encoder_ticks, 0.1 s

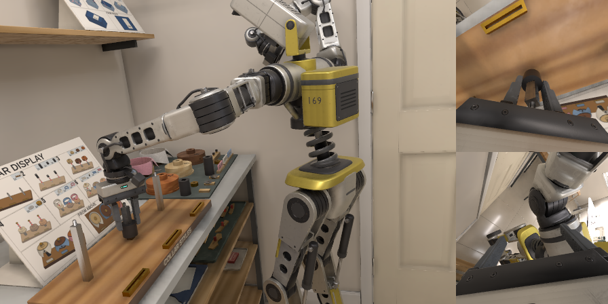R joints 163 20 -139 117 -4 108 144, 176 -161 393, -72 -24 -65, -69 19 70, 110. L joints 91 118 -106 97 88 -75 -28, 181 610 76, 1 0 -100, 13 99 0, 38. Torso joints 453. Base. Camera -650 991 467, 71 -65 -26, -69 -71 -11
3898,2276,463,3381,2004,3281,3687,110,3088,3395,842,3155,3045,1195,1724,38,453,0,0,2048

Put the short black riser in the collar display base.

3898,2276,463,3381,2004,3281,3687,110,3087,3388,818,3149,3045,1222,1724,0,453,0,0,2048
